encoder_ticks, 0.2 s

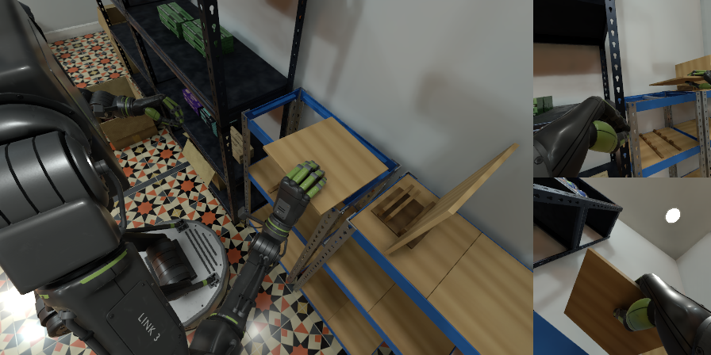R joints -6 47 -32 98 49 65 -27, 446 -264 373, 99 15 8, -10 15 98, 2, tips 17 40 124, 21 59 126, 5 56 125, -12 52 121, -27 53 108. L joints -47 43 -8 129 18 12 37, 282 152 286, 45 -67 -59, -79 1 -61, 0, tips 14 -42 123, 21 -51 125, 4 -49 125, -12 -51 122, -28 -53 110. Torso joints 466. Base. Camera 139 -453 828, 37 42 -83, 80 -60 5
1976,2587,1681,3165,2604,2787,1746,2,17,40,124,21,59,126,5,56,125,-12,52,121,-27,53,108,1511,2541,1961,3516,2251,2181,2466,0,14,-42,123,21,-51,125,4,-49,125,-12,-51,122,-28,-53,110,466,0,0,2048

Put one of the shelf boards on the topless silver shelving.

1982,2588,1674,3154,2588,2794,1750,0,18,79,101,19,31,112,5,46,120,-12,48,119,-27,53,108,1510,2541,1962,3516,2251,2181,2466,0,14,-44,122,21,-48,125,4,-49,125,-12,-51,122,-28,-53,110,466,0,0,2048
